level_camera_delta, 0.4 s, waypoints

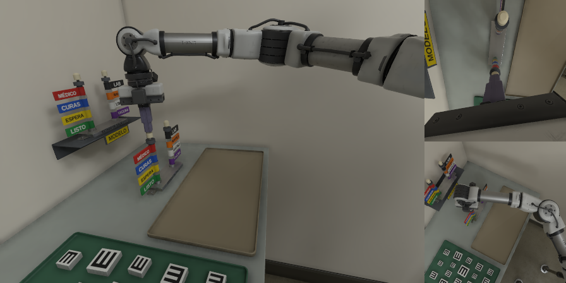R -196 181 570, 0 100 0, 100 0 9, 0. Camera 381, -2 38 92, 100 5 0

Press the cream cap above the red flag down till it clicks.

R500513500
